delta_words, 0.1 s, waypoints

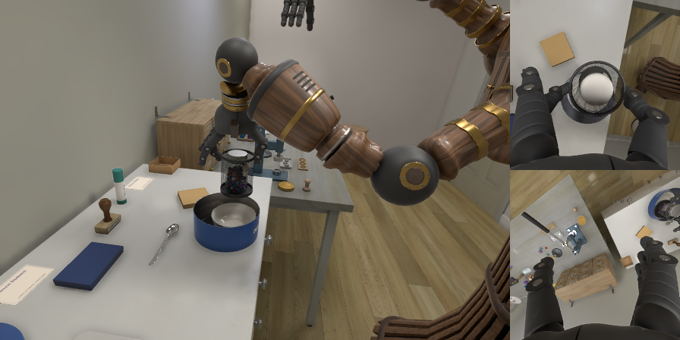R 134 -72 941, 0 100 0, -51 0 -86, 126, tips 0 -75 145, 23 74 147, 0 74 147, -23 74 147. L -27 242 620, 1 93 38, 100 0 -3, 71, tips 0 49 145, 23 -87 141, 0 -41 147, -23 -78 145. Camera 1274, 3 40 91, 100 -7 0

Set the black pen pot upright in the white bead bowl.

R right 1 up 1 away 1 tipaway 0 L right 2 down 8 near 40 ccw 1 close 14t500484499i500497499m500525495r500500500
